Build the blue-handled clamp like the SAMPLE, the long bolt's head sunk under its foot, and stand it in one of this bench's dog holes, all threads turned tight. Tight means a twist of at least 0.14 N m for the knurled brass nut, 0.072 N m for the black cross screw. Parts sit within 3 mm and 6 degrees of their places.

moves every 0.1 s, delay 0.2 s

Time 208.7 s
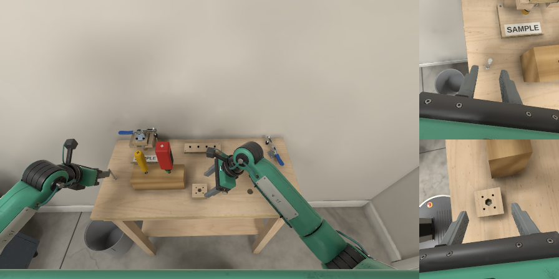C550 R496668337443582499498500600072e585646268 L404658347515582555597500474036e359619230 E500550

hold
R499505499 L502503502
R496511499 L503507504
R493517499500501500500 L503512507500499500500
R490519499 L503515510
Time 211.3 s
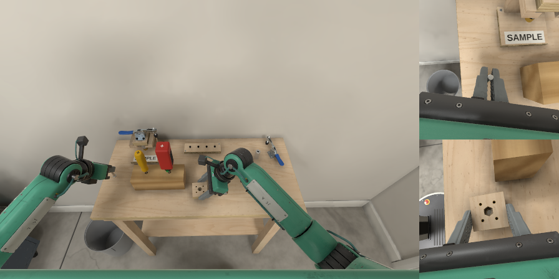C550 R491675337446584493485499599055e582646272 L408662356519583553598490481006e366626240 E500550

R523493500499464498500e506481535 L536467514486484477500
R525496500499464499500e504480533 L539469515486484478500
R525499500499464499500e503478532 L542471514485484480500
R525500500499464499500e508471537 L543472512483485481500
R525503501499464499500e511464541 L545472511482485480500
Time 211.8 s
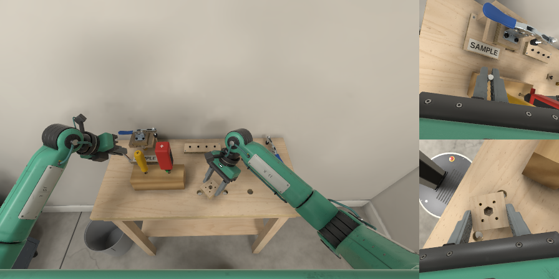C550 R503672336464585461427500568055e585635289 L427645363540583539585451518006e379633259 E500550

R524506502498465500500e507463539 L546473509482485481500
R519509501496470502500e498471530 L546474506482485481500
R512510499496476502500e492479522 L547474502481485481500
R506509498498486501500e491489513 L547475497479486481500
R502508499499494501500 L547476494479487482500
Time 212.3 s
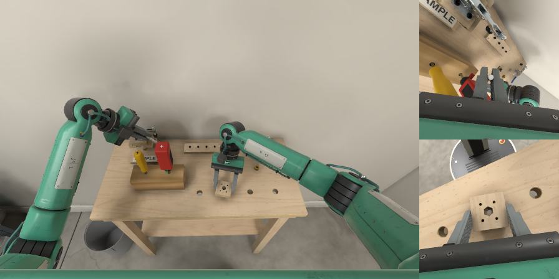C550 R513677337492582444401501515055e587619306 L452631367561576524553439559006e398638276 E500550

R501506499 L548478492478487482500e530504514
L549478490477487482500e524502510
R500501499 L548479488477488483500e531504507
L548479489477489484500
L548478491476491484500
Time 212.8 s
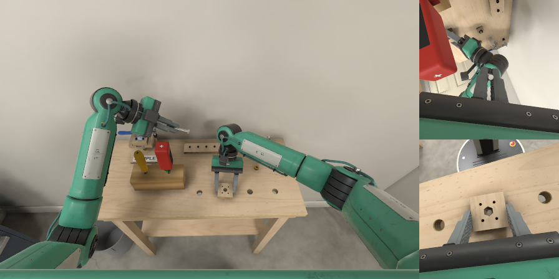C550 R514679337495582443400500509055e586618307 L478619363580560512517460590006e416641283 E500550

L544477493476492485500
L533481496481494489500
L521486498487496493500
L510492499e514499503
hold
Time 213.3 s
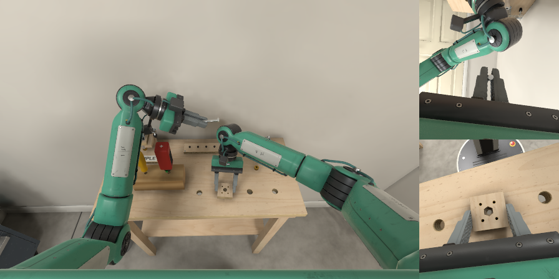C550 R514679337494582442400500509055e585618308 L499609360591542503498496600006e434642285 E500550

L499499499500500500500
L499500499
hold
hold
L499500499
hold
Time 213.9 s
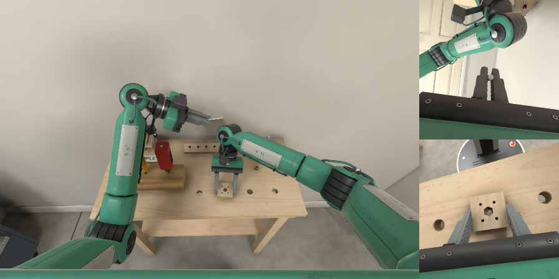C550 R514679337494582443400500509055e585618308 L499608360591542503498497600006e436642285 E500550

hold
hold
R500501499500500499517
hold
hold
hold
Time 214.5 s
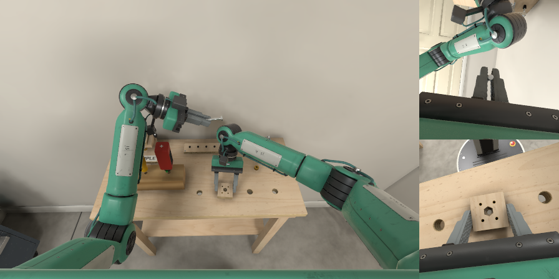C550 R514679337495582442400500509072e585618307 L499609360591542503498497600006e436642285 E500550

R500497499
R500494502
R500489506501502501500
R500483510501504501500
R501474513501509503500
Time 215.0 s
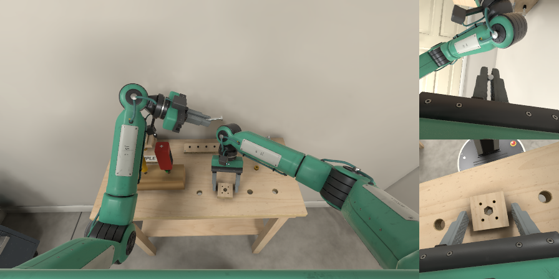C550 R514678338495582443400500510072e586617308 L499609360591542503498497600006e436642285 E500550

R502465516502516507500
R503459515501521510460
R504454513499524512460
R505451511497526513466
R506450510495526514500
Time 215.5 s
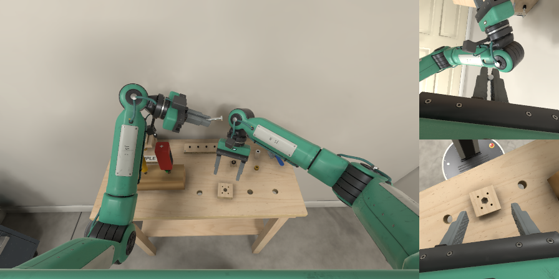C550 R515661346470581449407488536053e597614305 L499609360591542503498497600006e436642285 E500550

R506450509494526515500
R505449510494526515500
R505449510493525516500e518506480
R505448511493523517500
R503449510491522518500
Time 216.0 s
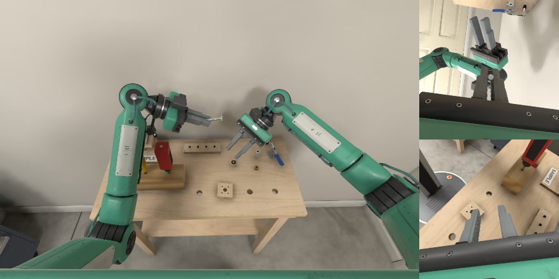C550 R518633352429563468441473576030e612615295 L499609360591542503498497600006e435642285 E500550

R501450510488522520500
R495458508487520521500
R487471506487516520500
R484484503490511516500
R485494500495506509500
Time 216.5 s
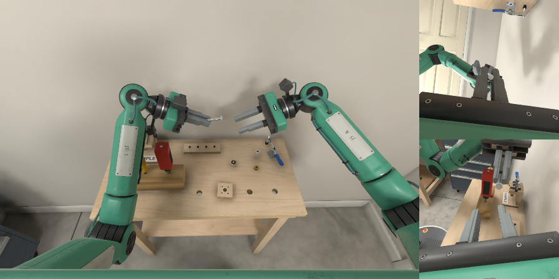C550 R518608358405529493486478596030e615622285 L499609360591542503498497600006e435642285 E500550

R489499499
hold
hold
hold
hold
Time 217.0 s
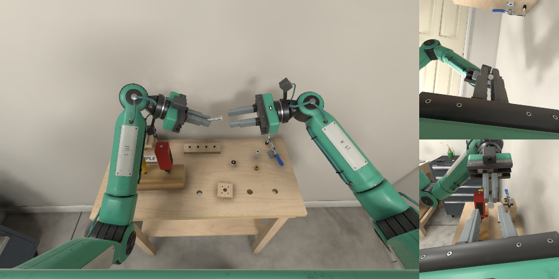C550 R514606359402518499496483599030e612625283 L499609360591542503498497600006e435642285 E500550

hold
R497500498
hold
hold
R499499499
hold
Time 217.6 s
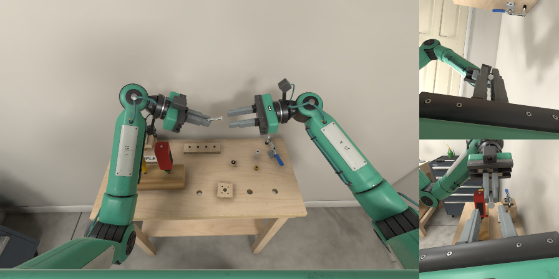C550 R513606359402518499496483599030e612625283 L499609360591542503498497600006e435642285 E500550

hold
R497499499500500501500
R494498500
R491498500500501501500
R490499501
R490500500499501501500
R492499499
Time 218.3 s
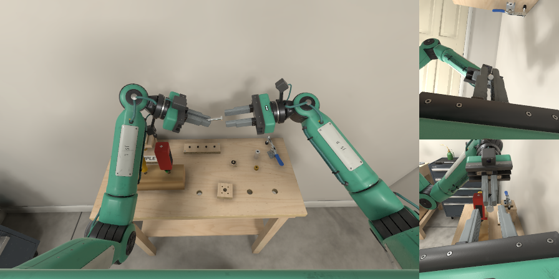C550 R509606360401516499497484599030e610626284 L499609360591542503498497600006e436642285 E500550

R494500499
R496500499
hold
hold
R499499499501500500470
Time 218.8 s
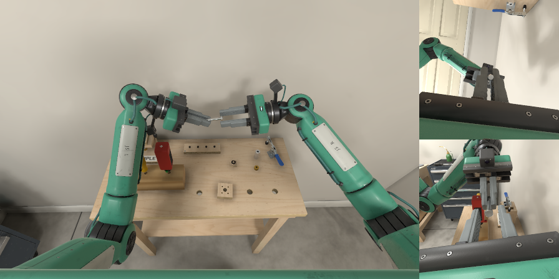C550 R507606360401515500497484599030e608627285 L499609360591542503498497600006e435642285 E500550

hold
hold
hold
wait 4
L499499499500500500530
hold
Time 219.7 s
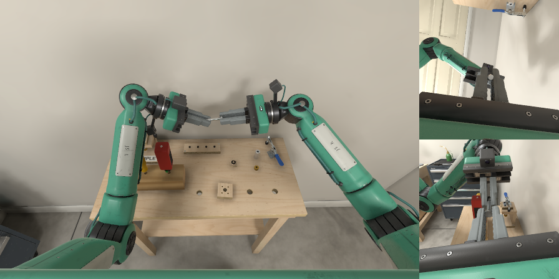C550 R507606360401515500497484599012e608627285 L499609360591542503498497600006e436642285 E500550

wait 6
L499499498
hold
hold
hold
R504498499 L495497499
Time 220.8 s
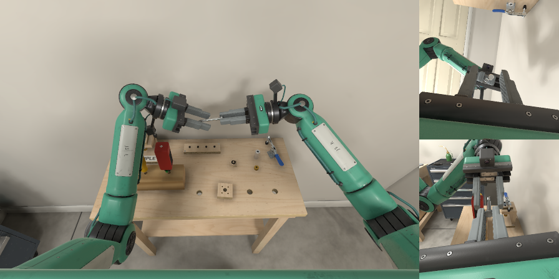C550 R507606360401516500497484599012e608627285 L499609360591542503498497600036e435642285 E500550

R509498498500500499500 L489494498
R515501497501500493500 L481491498501500500500e484497505
R517506495503499484500 L474489497504501501500e468494507
R513517488504497474500 L468489495511504505500e461492506
R506529481505496465500 L463493493519507510500e459491504
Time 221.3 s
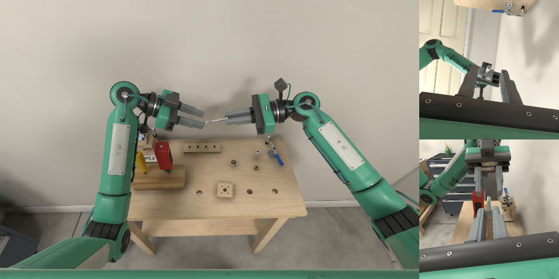C550 R513607359404527500495482598012e614622285 L491605359590543504499494600036e427641286 E500550

R501539476506495462500 L460499489525510513500e446488498
R498544473506495463500e497482521 L459506485528512515500e443489491
R495546471505494464500 L458512481527514516500e451492484
R495546472504494464500 L459516480526515517500e458494479
R497545476504494465500 L460518480525516517500e461494475
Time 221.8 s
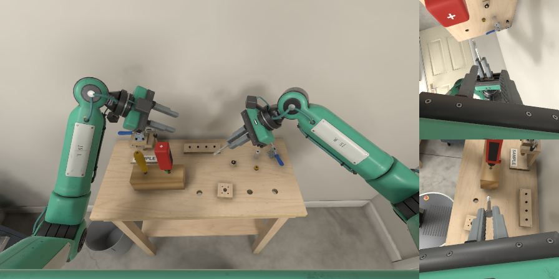C550 R514629346442582498473484595012e618610295 L470607353579561511524453585036e401636283 E500550

R498544479504495466500 L461520480525516517500
R500539485503495472500 L461522481524516518500
R502532491502496479500 L462523481524517518500
R502522496501498488500 L464523483524518518500
R502512498 L465524484523518519500
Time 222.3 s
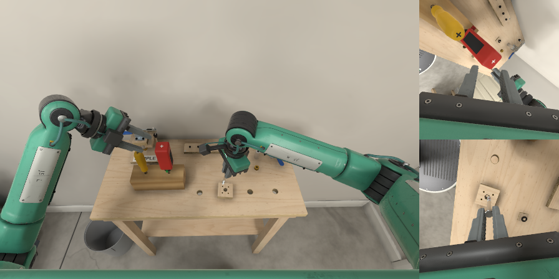C550 R513652337496600500459499591012e603609307 L448619343560576523563436544036e379632264 E500550

R501505499 L466524485523517520500e474488455
R501501499500500500500 L468525486523518520500
L468525487523518521500
L467524487522518522500
L466523486520518523500
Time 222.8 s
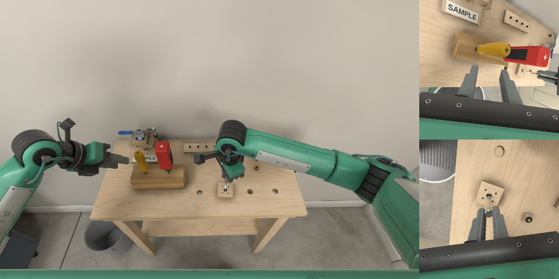C550 R513655337500600500458500591012e601609308 L429633336541581542590458492036e363624238 E500550

L467521486517517522500
L474516489512513517500
L483510493508508512500
L492504496504504507500
hold
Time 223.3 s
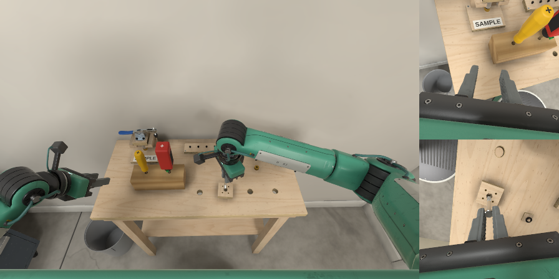C550 R513655337500600500458500591012e602609308 L413643330526579556591499459036e355611219 E500550

hold
L501499499
hold
hold
R502499499 L502499499
R503499499
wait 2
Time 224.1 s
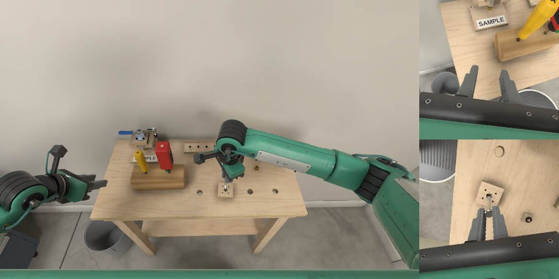C550 R514655337500600500458500591012e602609308 L413643330525579556591500459036e355611218 E500550

hold
R501501499
R501504499
R501507500
R501509500500500501500
R501508499
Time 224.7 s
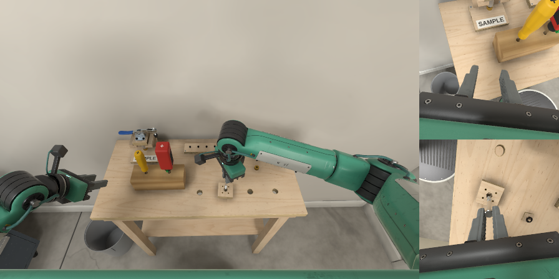C550 R514657337500600500458500591012e602610307 L413643330525579556591500459036e355611218 E500550

R501507499
R501505499
R501504499
R501503499
hold
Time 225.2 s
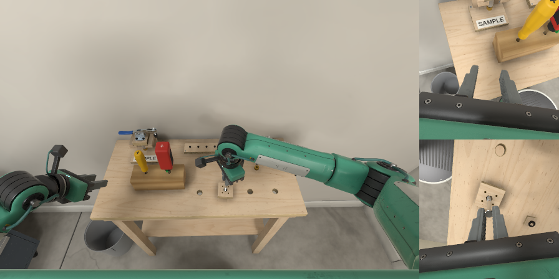C550 R514661337499600500458500591012e602611306 L413643330525579556591500459036e355611218 E500550

R501500499
hold
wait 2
R501504499
R501509499
R501514499
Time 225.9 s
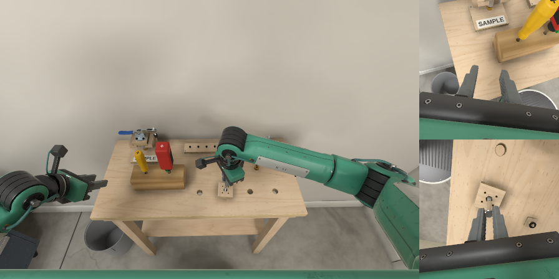C550 R514662337499600500458500591012e602612306 L413643330525579556591500459036e355611218 E500550

R501518499
R501520499
R501518499
R501514499
R501510499
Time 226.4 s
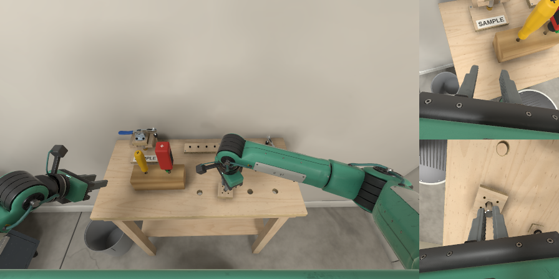C550 R514672337499600500458500591012e601615304 L413643330525579556591500459036e355611218 E500550

R501506499
R500503499
hold
hold
R501499500
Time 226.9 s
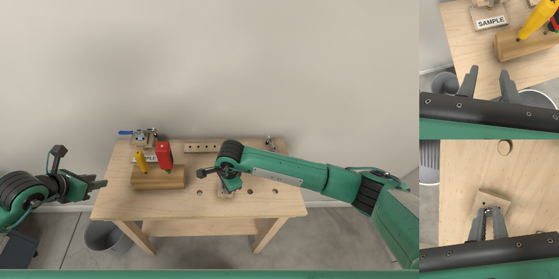C550 R514676337499600500458500591012e601616303 L413643330525579556591500459036e355611218 E500550

hold
hold
hold
R501499499500500500518
hold
hold
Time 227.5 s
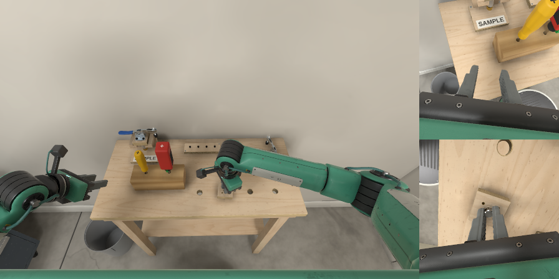C550 R514676337499600500458500591016e601616303 L413643330525579556591500459036e355611218 E500550

hold
R501496499
R501491499e500500500
R504484501500495500500
R509477505500488500500
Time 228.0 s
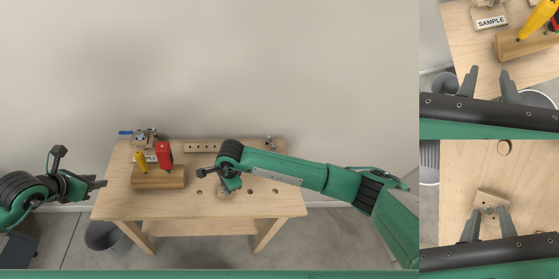C550 R514675337499600500458500591030e601616303 L413643330525579556591500459036e355611218 E500550

R518475513500480500500
R529477522500474500500
R538481529500472500504
R542485532499473500500
R543488533500475500500
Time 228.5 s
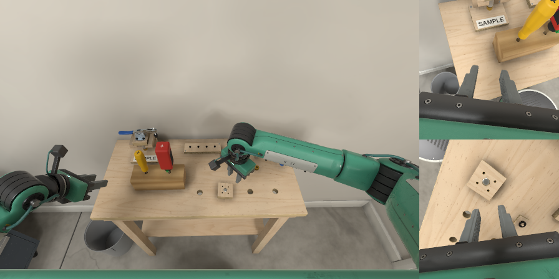C550 R528662349499600499423500564034e610604307 L413643330525579556591500459036e355611218 E500550

R544490534501476500500
R544493534500475500500
R543495534500475500500
R543497534501475500500 L501499499
R543500533501473499500
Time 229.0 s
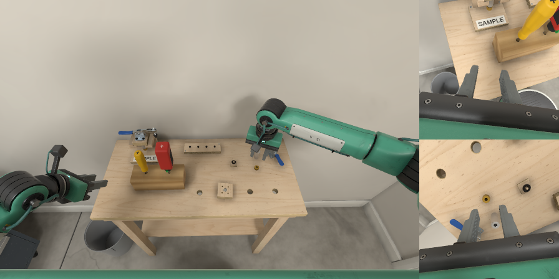C550 R550658366499600499404500527034e620592306 L413643330525579556591500459036e355611218 E500550

R538505530501472499500
R529513522500473500500
R518516514500478500500
R508514506501488500500
R502508501501496500500
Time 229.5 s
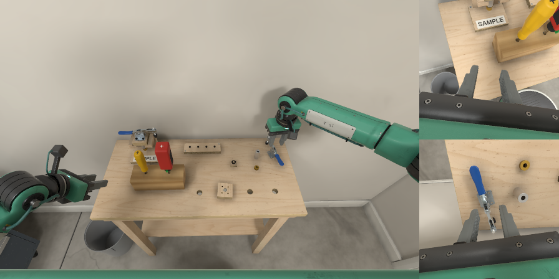C550 R568663380500600499402500479034e621589306 L413643330525579556591500459036e355611218 E500550

hold
R500500498
hold
hold
hold
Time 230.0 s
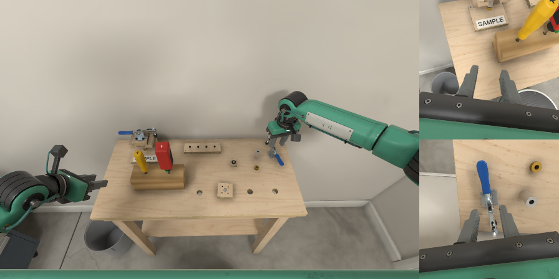C550 R568666380500600500403500476034e621590306 L413643330525579556591500459036e355611218 E500550

R500504499
R500511499
R500518499500499500500
R501522498
R501520498
R500516499
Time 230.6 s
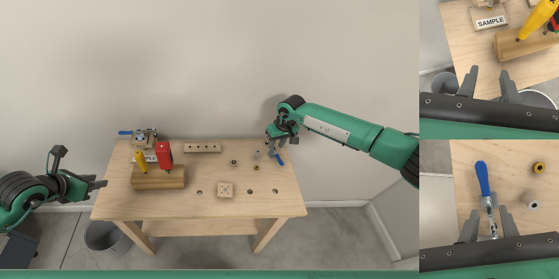C550 R568673380500600499403500475034e619593306 L413643330525579556591500459036e355611218 E500550

R500510499
R500504499
hold
hold
R501499499500500500466
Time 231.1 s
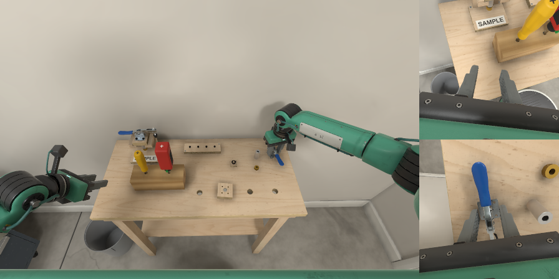C550 R568678380500600500403500475034e618595306 L413643330525579556591500459036e355611218 E500550

hold
hold
hold
hold
hold
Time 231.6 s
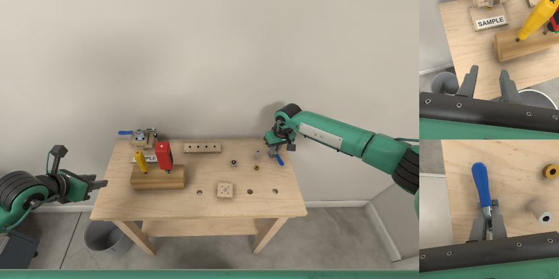C550 R568679380500600499403500475010e618595306 L413643330525579556591500459036e355611218 E500550

R500495499
R500488499
R498477496501502500500
R494469490500503500500
R486469478500504500500e510494495
R479473468500506500500
R473483460500507500500
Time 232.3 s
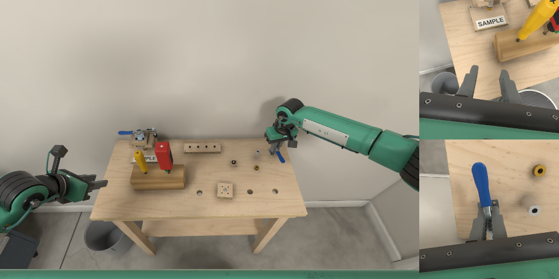C550 R566668377500600500402500478010e622591304 L413643330525579556591500459036e355611218 E500550

R469490458499508500500
R466495457499508500500
R465496458500508501500
R464497458500508501500
R463498460499507500500
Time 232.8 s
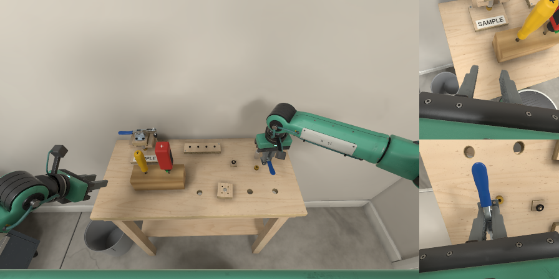C550 R550661356501600500400501492010e624593302 L413643330525579556591500459036e355611218 E500550

R462504464499507500500
R462509470500507500500
R467515480500505500500
R473517490500504501500
R482514496
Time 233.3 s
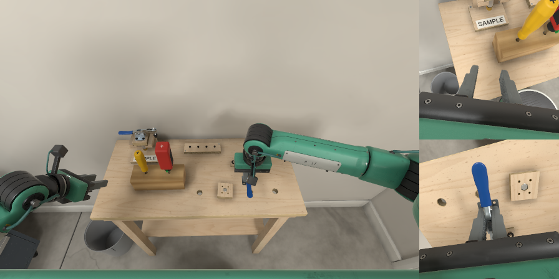C550 R529664337500600499400500506010e614602305 L413643330525579556591500459036e355611218 E500550

R490509498
hold
R500500499
hold
hold
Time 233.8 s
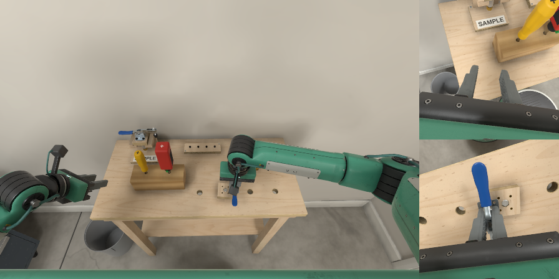C550 R521670336500600499400500508010e609605306 L413643330525579556591500459036e355611218 E500550

R497499500
R493501500
R488502500500501499500
R486503501
R487504501
R491505500
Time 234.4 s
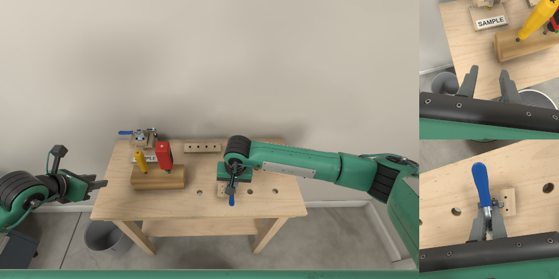C550 R517671336500600499400501509010e604607308 L413643330525579556591500459036e355611218 E500550

R496505499
R500504499
R501503499
hold
R501500499
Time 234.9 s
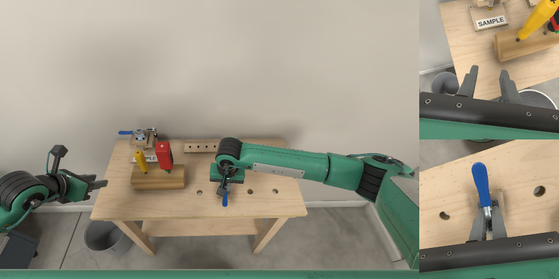C550 R514674337500600499400501509010e602608309 L413643330525579556591500459036e355611218 E500550

hold
hold
R501500499500500500522
hold
hold
hold
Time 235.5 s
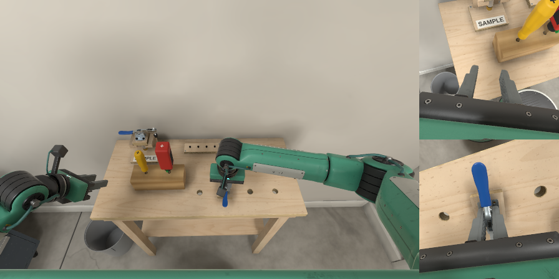C550 R514674337500600499400500509031e602608309 L413643330525579556591500459036e355611218 E500550

R501497499
R501493499
R501486499
R501479500
R498474505
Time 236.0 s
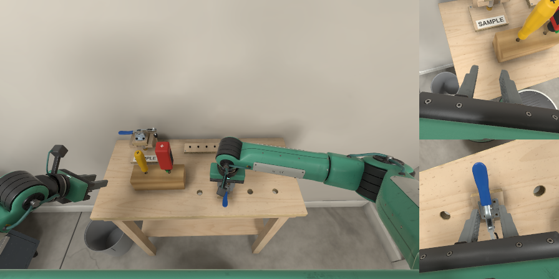C550 R514671337500600499400501509032e602607309 L413643330525579556591500459036e355611218 E500550

R495472514500499500500e492490511
R490474526500498499490e484490514
R487480538500498498500
R483487546501497499500
R483494549504497500500
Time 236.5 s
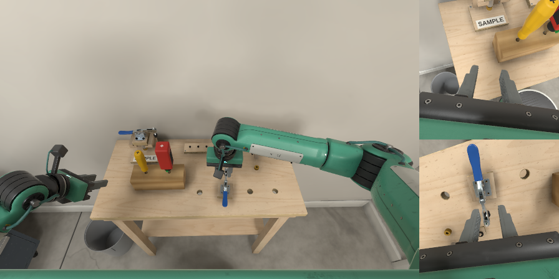C550 R509658351502600499400502506022e596601316 L413643330525579556591500459036e355611218 E500550

R483498549504497500500
R484502549503497501500
R484508546501497501500
R485513543499497501500
R488519534498498501500
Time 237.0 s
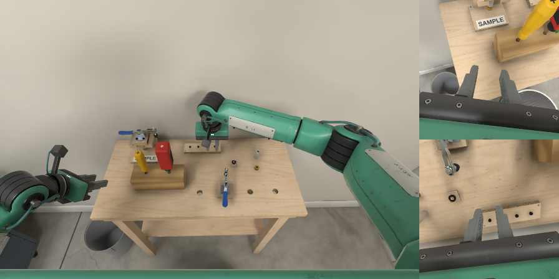C550 R499659378501600502400501501022e578595324 L413643330525579556591500459036e355611218 E500550

R493523521499499501500
R497522510500499501500
R500516503
R501509499
hold
